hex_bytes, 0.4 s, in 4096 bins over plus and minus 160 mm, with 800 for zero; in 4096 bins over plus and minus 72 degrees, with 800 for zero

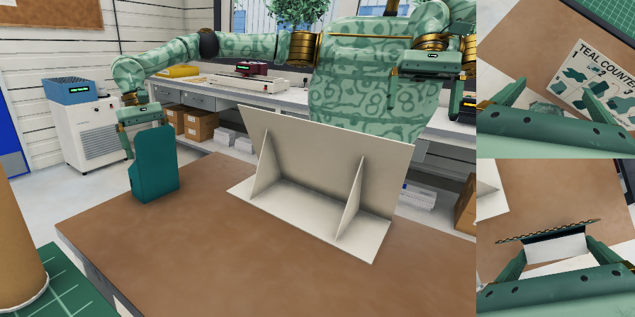R -234 287 654, 26 94 -23, -69 1 -73, 110. L 408 124 557, -16 85 -51, -96 -1 30, 110. Base. Camera 429, 1 43 90, 100 -3 0

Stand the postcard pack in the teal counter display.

7E280872D7F68067FC000800800800800800800000800800800
